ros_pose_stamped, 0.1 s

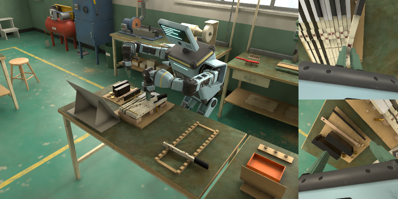R 490 -288 223, 0 0 -100, 35 94 0, 110. L 519 63 160, -1 0 -100, 3 100 0, 12. Base. Camera 1375 1306 1032, -49 -71 -50, -83 56 1
right_pose: {position: {x: 0.4899, y: -0.2882, z: 0.2230}, orientation: {x: 0.178, y: 0.984, z: 0.002, w: 0.001}}
right_gripper: {position: 0.1100}
left_pose: {position: {x: 0.5190, y: 0.0625, z: 0.1600}, orientation: {x: -0.017, y: -1.000, z: 0.000, w: 0.003}}
left_gripper: {position: 0.0116}
base: {forward: 0.0000, left: 0.0000, turn_left: 0.000}

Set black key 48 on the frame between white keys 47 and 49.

right_pose: {position: {x: 0.4896, y: -0.2884, z: 0.2226}, orientation: {x: 0.178, y: 0.984, z: 0.003, w: 0.002}}
left_pose: {position: {x: 0.5352, y: 0.0024, z: 0.1594}, orientation: {x: 0.072, y: -0.997, z: 0.001, w: 0.002}}
left_gripper: {position: 0.0000}
base: {forward: 0.0002, left: 0.0001, turn_left: 0.000}
